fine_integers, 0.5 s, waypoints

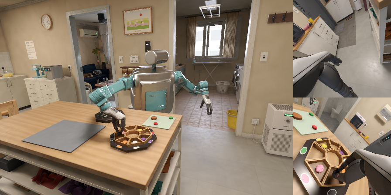R 642 -391 920, 0 0 -100, 57 82 0, 2, tips 16 34 125, 16 58 126, 6 45 63. L 332 387 815, -19 0 -98, -98 0 19, 96, tips 15 12 123, 21 -106 124, 4 -106 125. Base. Camera 1461 -458 1337, -92 26 -28, 28 96 -4
64231,-39081,91957,-9285,-29983,11,239,1552,3426,12459,1597,5822,12558,639,4508,6277,33240,38698,81526,21198,-21204,-2010,9600,1516,1196,12310,2121,-10565,12425,412,-10618,12530,0,0,0

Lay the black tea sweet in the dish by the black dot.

64295,-39254,89131,-9570,-30025,36,0,1632,4347,12192,1704,5015,12313,636,4507,6260,33247,38701,81518,21206,-21211,-1967,9600,1514,1196,12310,2121,-10565,12425,412,-10618,12530,0,-9,1
